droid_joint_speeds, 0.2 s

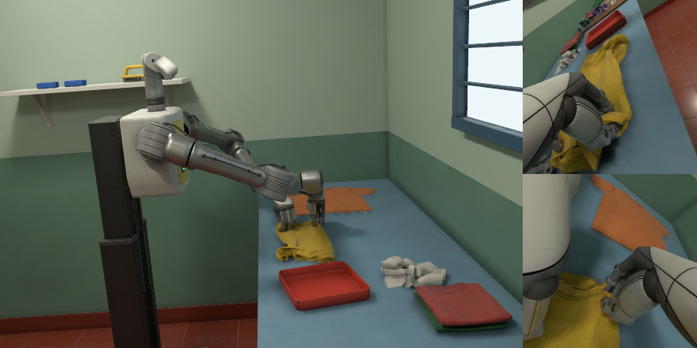R joints 67 12 -81 78 64 -44 7, 600 191 815, -1 -3 -100, 25 97 -3, 7, tips 18 43 131, 25 66 134, 6 66 134, -11 65 131. L joints 38 65 -75 127 47 -31 9, 470 156 817, 3 -9 -100, -37 93 -9, 6, tips 18 -43 131, 24 -64 133, 6 -67 133, -11 -66 131. Torso joints 752. Base. Camera 406 -1787 1482, 0 98 -22, 100 -1 -7

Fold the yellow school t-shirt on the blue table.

[-0.01, 0.03, 0.00, 0.04, -0.01, 0.00, 0.01, 1.00, 0.002, 0.009, -0.002, 0.000, 0.000, 0.000, 0.000, -0.006, -0.005, 0.000, 0.000, 0.000, 0.01, -0.03, 0.01, -0.01, -0.02, -0.03, 0.02, 1.00, 0.000, 0.000, 0.000, 0.000, 0.000, 0.000, 0.000, 0.000, 0.000, 0.000, 0.000, 0.000, 0.000, 0.000, 0.000, 0.00]
